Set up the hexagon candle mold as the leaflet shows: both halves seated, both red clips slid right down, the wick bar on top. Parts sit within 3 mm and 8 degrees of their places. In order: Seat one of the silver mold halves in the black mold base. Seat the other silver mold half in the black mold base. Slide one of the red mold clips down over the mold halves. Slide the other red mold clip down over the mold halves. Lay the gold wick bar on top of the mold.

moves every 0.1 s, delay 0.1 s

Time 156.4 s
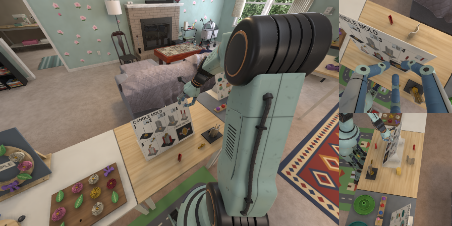C545 R524613393466593512585525547029t500478646i520511646m480511646e545515306

R473500553502509493500
R474509552502510493500
R476521548501510493500
R479533544501509493500
R483544536501508494500
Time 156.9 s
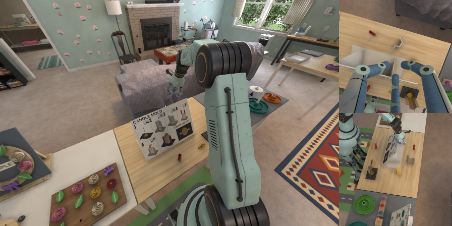C545 R510618421482597517594512531029t500478646i520511646m480511646e536528325

R486551528501508495500
R490555521501507495500
R494557515501505496500
R497553509501503497500
R499546505501503497500
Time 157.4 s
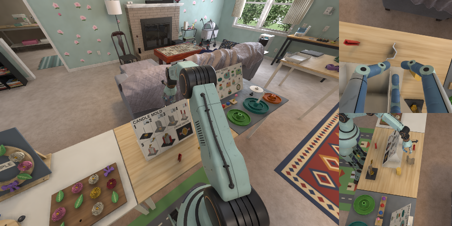C545 R504646433494598519598503519029t500478646i520511646m480511646e528549342

R500534502
R500523500501501499500
R501511499
hold
R500500500
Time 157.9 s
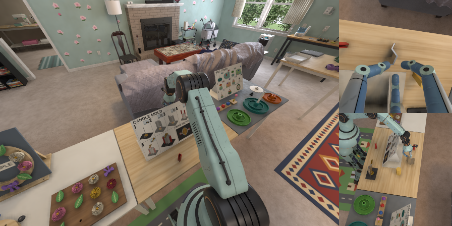C545 R504659434497598520599500516029t500478646i520511646m480511646e526558346

hold
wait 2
R500506502500499500500
R500512505500497500500
R501518506500496500500
R501521505500495500500
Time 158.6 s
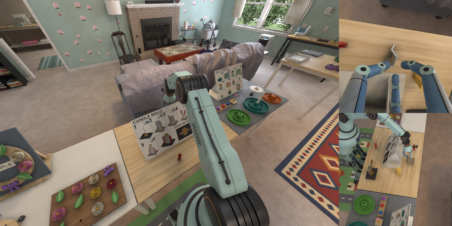C545 R504662435496598520598500519029t500478646i520511646m480511646e525560347

R500522503
R500517501
R500512500
R500508500
hold
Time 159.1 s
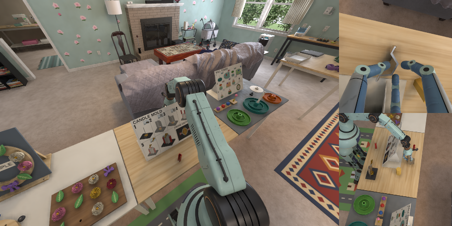C545 R504672436496598520597500523029t500478646i520511646m480511646e525567350

hold
Rt500504500i496498500m504498500
hold
Rm504498500
Rt500504500i496498500m504498500
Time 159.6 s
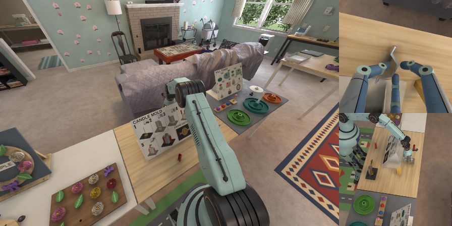C545 R504673436495598520597500523022t500481646i517510646m483510646e525567350

Ri496498500m504498500
Rt500504500i496498500m504498500
Rt500504500i496497500m504497500
Rt500504500i496497500m504497500
Rt500504500i496497500m504497500
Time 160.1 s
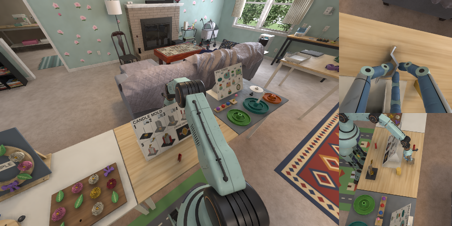C545 R504672436495598520597500523012t500486646i512507646m488507647e525567350

Rt500502500i496498500m505498500
Rt500499500i499500500m505497500
Rm505497500
Rt500505498i494496497m506496497
Rt500515493i483490489m516490488
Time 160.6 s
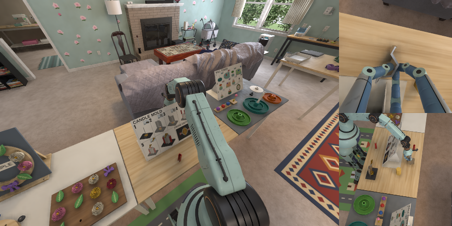C545 R504672436495598520597500523005t500486647i509506647m494505648e525567350

Rt500523487i474484479m525485478
Rt500524485i473484476m527484475
Ri473484477
Rm526484476
hold
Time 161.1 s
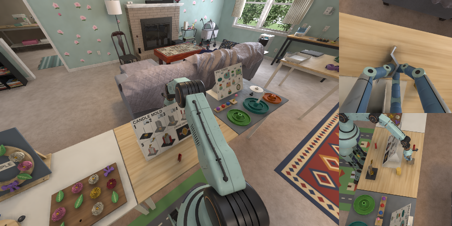C545 R504673436496598520597500523000t500490646i506504645m495504646e525567350

hold
R500491500500499500500
R502481501500498500500
R510470506500496500500
R519463510500493501500
R531460514500491501500
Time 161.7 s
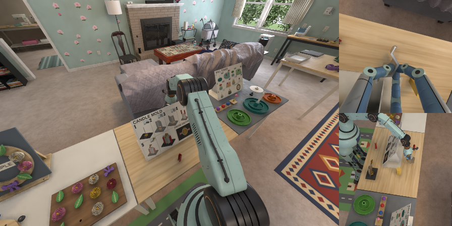C545 R507663438494598520596500527000t500490646i505504645m496504646e527564349

R540463515500490500500
R545469513500490500500
R548473509500490500500
R551477504500490500500
R554481499500489500500
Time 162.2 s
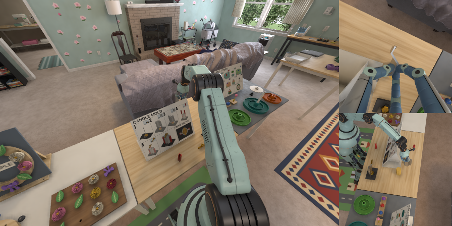C545 R530645445490598518589501545000t500490646i505504645m496504646e540559350

R555486493500488500500
R554492486500488500500
R551500478500489500500
R548507472500489500500
R540517467500488500500
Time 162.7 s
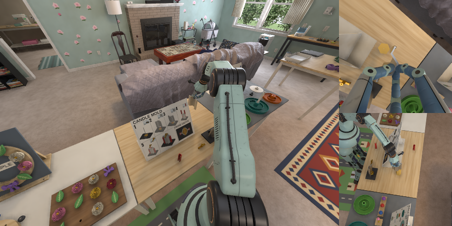C545 R559641438485598516577502564000t500490646i505504645m496504646e555553346

R533526464500489500500
R524535465500490500500
R515540469499492500500
R508540476499494499500
R504535485500495499500
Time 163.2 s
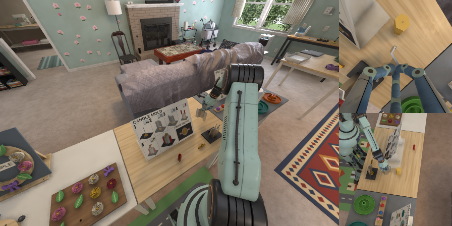C545 R573660419481597513563502577000t500490646i505504645m496504646e564548343

R502527492500497500500
R501518497
R500509499499499500500
hold
R500499500500500500500
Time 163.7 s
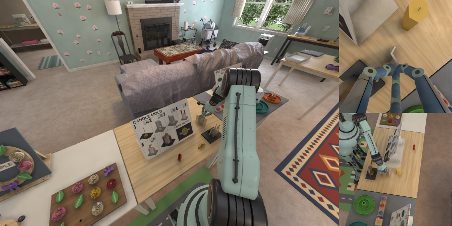C545 R573669417480597512560503580000t500490646i505504645m496504646e566552345

hold
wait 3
R501500500500500501500
R503500500501500503500
R505499499501500505500
R505499498501500505500
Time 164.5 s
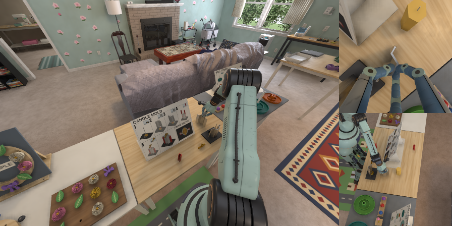C545 R574669417478597512560504580000t500490646i505504645m496504646e567553345

R505500499501500505500
R505500499500500505500
R504501499500500504500
R503502500501500503500
R502503500
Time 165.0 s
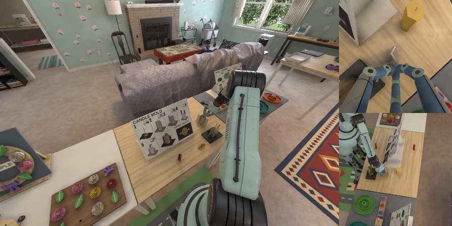C545 R576670416469594513560508580000t500490646i505504645m496504646e571554345

R501503500
R500504500
R500505499
R500499500
R500499500
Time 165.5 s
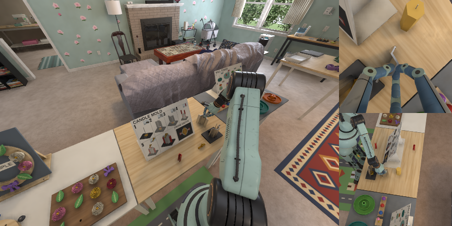C545 R577671416469594514560508580000t500490646i505504645m496504645e572555345

hold
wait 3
Rt500520488i477486482m523486481
R500500499t500509496i490494494m510494494
Rt500499500i501500500m499500500
Rt500497500i502501500m498501500
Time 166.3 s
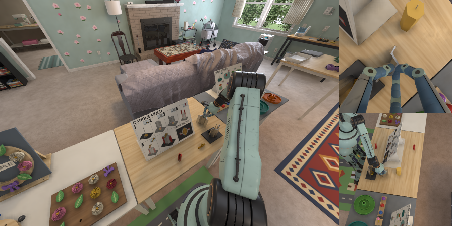C545 R577670416469594514560508580000t500489646i506504645m496504646e572555345

Rt500496499i504502499m496502499
Rt500488499i511506500m488507500
Rt500487500i511506501m488506501
Rt500492500m490505501
Rt500500501i505502501
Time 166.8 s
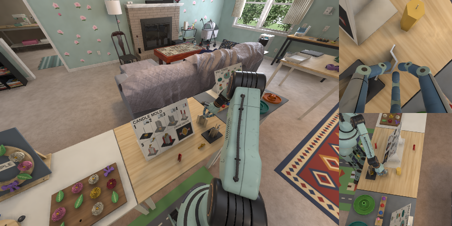C545 R577671416469594514560508580022t500477646i515509645m486509646e572555345

hold
hold
Ri501501500m499500500
hold
hold
R500492500
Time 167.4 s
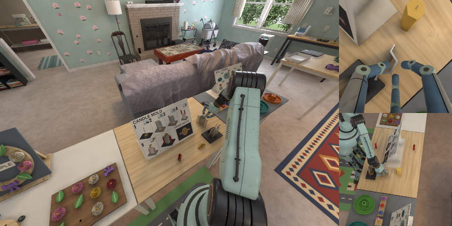C545 R577671416469594514560508580030t500477647i520511646m480511647e572555345

R500483500500500501500
R503474498504500503500
R507470494508500506500
R511474490512501509500i499500500
R514484488514501511500
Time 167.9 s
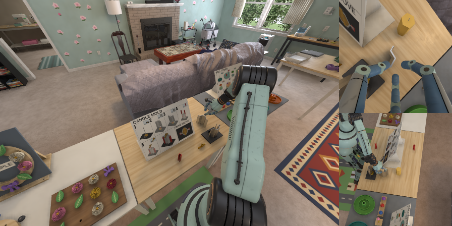C545 R578658415462590522560506580030t500477647i520512646m480511647e573548340

R510497492511500509500
R504507497508500507500
R500512501505500504500
R498512502502500502500
R498507501501500501500
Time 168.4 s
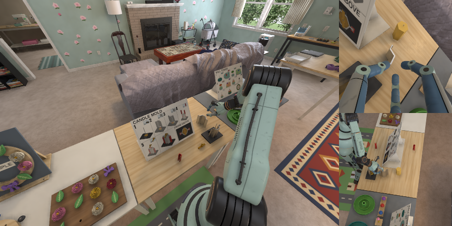C545 R581659413451579536560501580029t500477647i519512646m480511647e580547337

hold
hold
hold
hold
R496503502
R492507504500501500500
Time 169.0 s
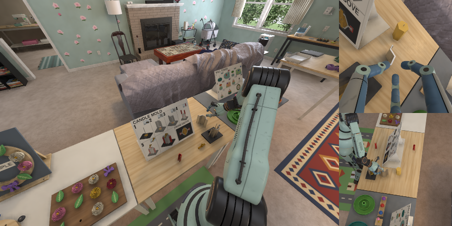C545 R580660413451579537560500580029t500477647i519512646m480511647e580548337

R489514505
R489519505500502500500
R494520504
R498517501
R500512500
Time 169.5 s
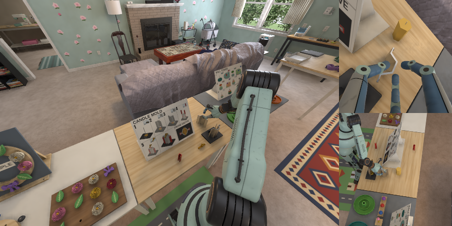C545 R576669415451579538562501578029t500477647i519512646m480511647e579552341

R500508500
hold
R500501500
Rt500506500i496497500m504498500
hold
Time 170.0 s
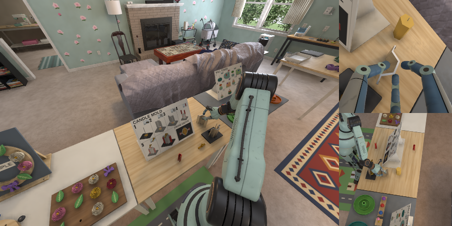C545 R576672415452579538562500578029t500477647i519512646m480511647e579555342

Rt500506500m504498500
Rt500506500i496497500m504497500
Rt500506500i496498500m504497500
Rt500506500i496498500m504497500
Rt500506500i496498500m505498500
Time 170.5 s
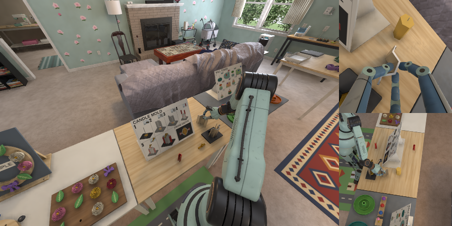C545 R576672415452579538562500578012t500488647i513507647m487507647e579555342

Rt500501499i496497500m505498500
Ri498498500m505497499
Ri500500499m506496499
Rm505496499
Ri501501500m505496500
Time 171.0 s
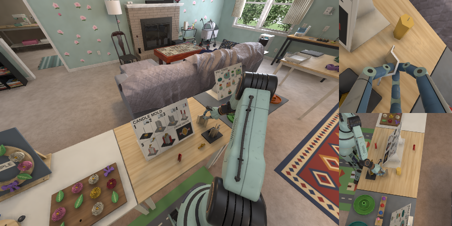C545 R576672415452579538562500578007t500488647i510506646m492506647e579555342

Rt500506497i494496497m506495496
Rt500515492i482490489m516489487
Rt500523486i474485480m525484477
Rt500524485i474485479m526483476
hold
Rt500522486
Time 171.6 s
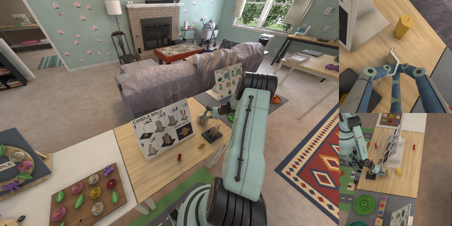C545 R576672415452579538562500578000t500490646i506504644m496504646e579555342

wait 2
R500494500500498500500
R500488499500494500500
R501483496500485500500
R503480492499476500500
R505481488498470500500
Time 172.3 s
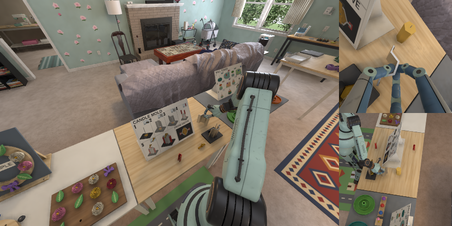C545 R576666414446579529548500588000t500490646i506504644m496504646e580554342

R506484485497468501500
R506488484497468501500
R506491483498468500500
R505495483498468500500
R505498483497469501500
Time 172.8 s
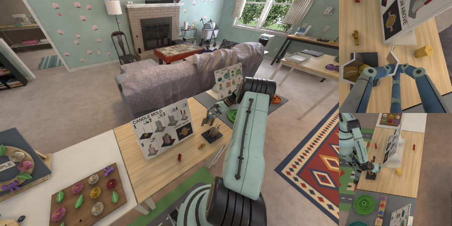C545 R579659404440579491491504600000t500490646i506504644m496504646e583561344

R506503484497473501500
R506507486498478500500
R505508489499485500500
R504507492499491500500
hold
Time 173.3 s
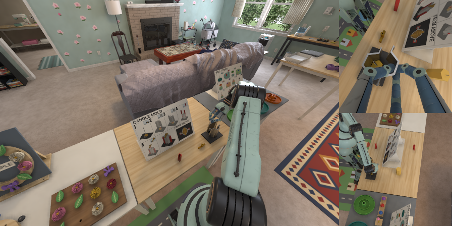C545 R583661396447578466453507588000t500490646i506504644m496504646e582570348

R501501498
R500500499
hold
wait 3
R501500500
R503500499
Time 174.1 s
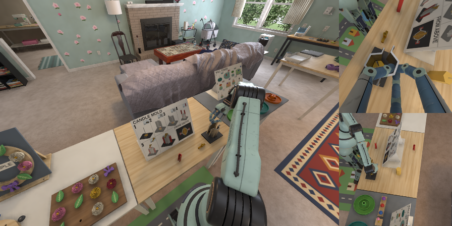C545 R583662395448578464451507587000t500490646i506504644m496504646e582571348

R505501498499500500500
R505502498498500500500
R504502498497500500500
R503502499497500499500
R503503499497500499500
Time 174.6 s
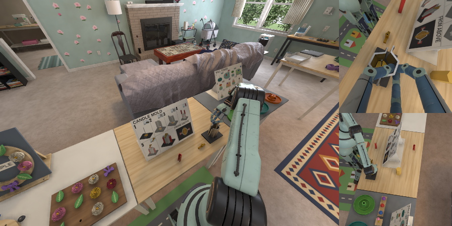C545 R586663394448577462451510587000t500490646i506504644m496504646e584573348

R502505499
R501505498
R501504499
R501505500
R500505500
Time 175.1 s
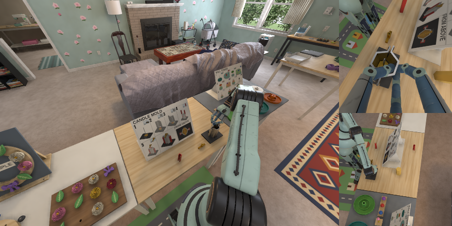C545 R587665393449576460451512586000t500490646i506504644m496505646e584576349

R500505500
R500505500
R500505500
R500505499
R500504499
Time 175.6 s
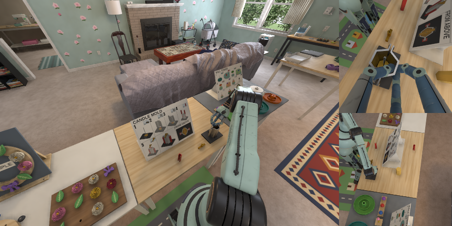C545 R587668393449576460451512586000t500490646i506504644m496505646e585578350

R500500500
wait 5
Rt500520488i478487483m523485480
Rt500509495i489494493m511492492
Rt500499500i501500500m499500500
Rt500497500i502501500m498501500
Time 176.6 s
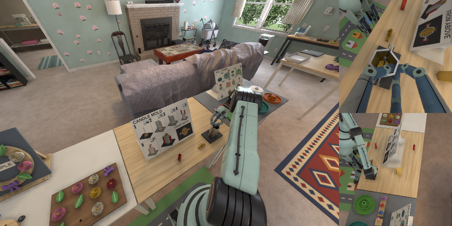C545 R587668393449576460451512586000t500489646i506504644m495505646e585578350

Rt500497500i502501500m497502500
hold
hold
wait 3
R500491500t500500499
R500481500
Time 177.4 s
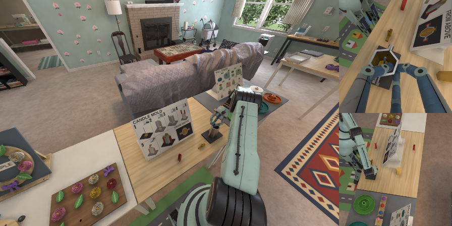C545 R587669393449576460451512586007t500486646i509505644m492507646e585578350

R497475497500499499500
R491473492500499498500
R479476483500499496500t500500501i502501501m496501500
R468482473500499495500t500494501i508505501m490504500
R461488467500499495500t500488501i514508502m485507501
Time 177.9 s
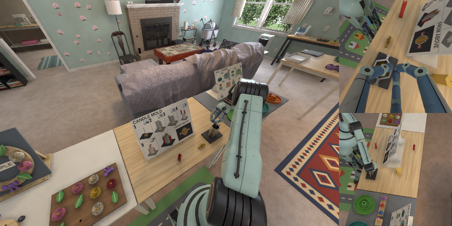C545 R580656388453579460451514586009t500486646i509506645m491507646e577557344

R458494465500498495500m488506501
R457500464500498495500t500493500
R457503464500499496500
R457505464500499496500i502501500
R457506464500499495500
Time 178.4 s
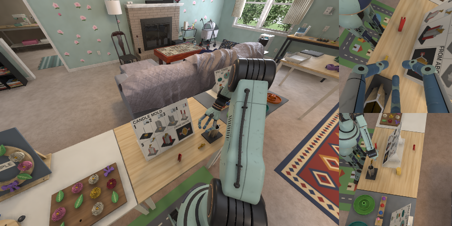C545 R560654370460583460450517585036t500474646i522513646m477514647e564540336

R457508465500499495500
R458510465500498496500
R459513465500498496500
R462514468500499495500
R470515475500499496500
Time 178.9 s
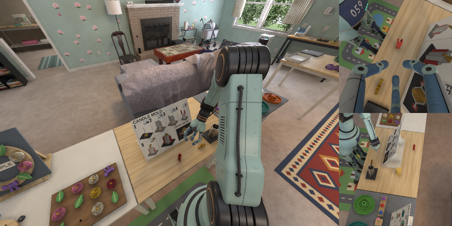C545 R537659350469586460449521584038t500473646i523514646m477514647e549531329

R480515482500499497500
R489513490500500498500
R496508496500500499500
R499504498
hold
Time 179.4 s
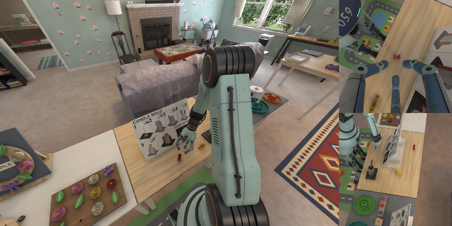C545 R527667341475588460450524583038t500473646i523514646m477514647e542532330

hold
hold
hold
R498504499
R497509497500501500500
R495515495501503500500
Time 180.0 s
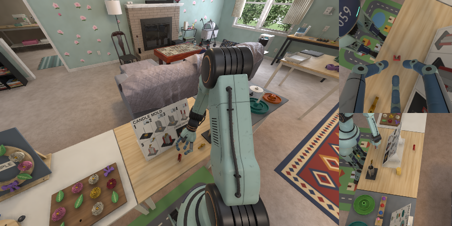C545 R527668340475588460450524583038t500473646i523514646m477514647e541532330

R494518493501503500500
R495517493
R496513495
R497509496
R499505497
